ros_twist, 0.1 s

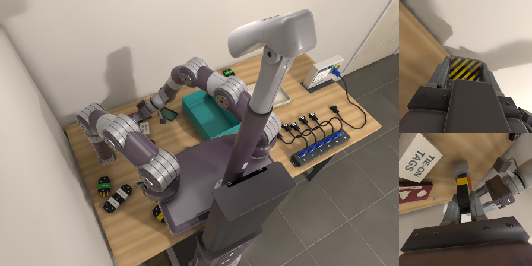R 499 166 909, 11 78 -62, -73 49 48, 23. L 558 288 905, 97 -14 -20, 7 -65 76, 64. Base. Camera -315 307 2044, 46 -30 -84, -45 -89 7

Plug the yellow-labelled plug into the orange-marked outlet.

right_twist: {linear: {x: 0.004, y: -0.005, z: 0.004}, angular: {x: 0.00, y: 0.00, z: 0.00}}
right_gripper: {position: 0.000}
left_twist: {linear: {x: -0.004, y: 0.000, z: -0.003}, angular: {x: 0.03, y: -0.02, z: -0.02}}
left_gripper: {position: 0.054}
cmd_vel: {linear: {x: 0.000, y: 0.000}, angular: {z: 0.00}}
